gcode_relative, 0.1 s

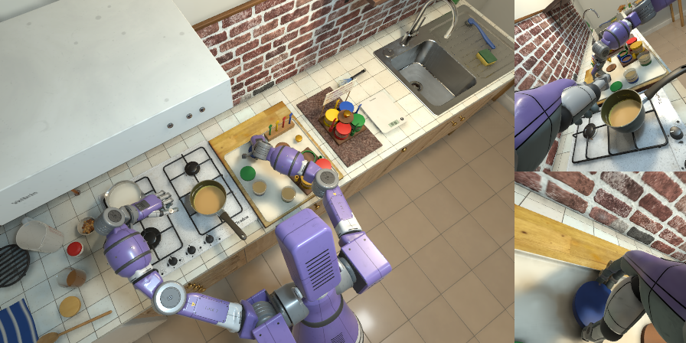R 719 -163 41, 0 1 -100, 92 -38 -1, 66, tips 15 7 125, 25 88 126, 6 89 125, -10 40 59. L 558 333 300, 0 -10 -100, -31 95 -9, 0, tips 65 -95 80, 23 -80 105, 5 -84 111, -13 -79 106. Base. Camera 114 193 1411, 34 -20 -92, -51 -86 1

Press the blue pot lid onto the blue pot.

T1 G91 G1 X-2.5 Y1.4 Z7.3 A0.0 B0.0 C0.0 S51.3
T1 M100 (thumb) 0.1 -1.8 1.2
T1 M100 (index) -0.8 1.4 0.1
T1 M100 (middle) 0.0 1.6 0.0
T1 M100 (ring) 0.0 1.0 -1.4
